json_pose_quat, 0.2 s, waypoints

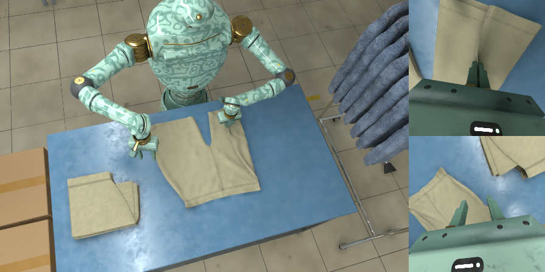R 540 -306 239, 26 -1 -97, -33 -94 -8, 44. L 380 127 23, 0 0 -100, -1 100 0, 2. Base. Camera 1048 -275 1497, -39 16 -91, 27 96 6
{"right": {"position": [0.540, -0.306, 0.239], "rotation": [0.020, -0.976, 0.174, -0.128], "gripper": 0.044}, "left": {"position": [0.380, 0.127, 0.023], "rotation": [0.000, -0.003, 1.000, 0.000], "gripper": 0.002}, "base": [0.000, 0.000, 0.000]}

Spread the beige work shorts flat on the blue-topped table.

{"left": {"position": [0.379, 0.124, 0.024], "rotation": [0.000, -0.002, 1.000, -0.001], "gripper": 0.000}}
